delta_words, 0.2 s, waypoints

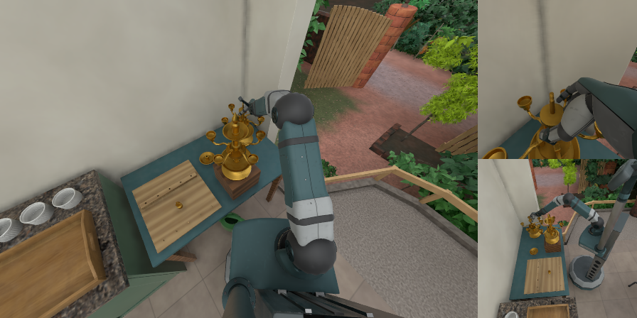R 29 630 781, -55 76 35, 53 0 85, 44, tips 15 7 124, 15 87 126, 6 44 74. Base. Head 3 56. Camera 895, 0 83 56, 100 0 0

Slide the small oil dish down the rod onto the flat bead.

R right 6 up 8 near 4 open 1t500500500i500500500m500500500 B500500500 E503500
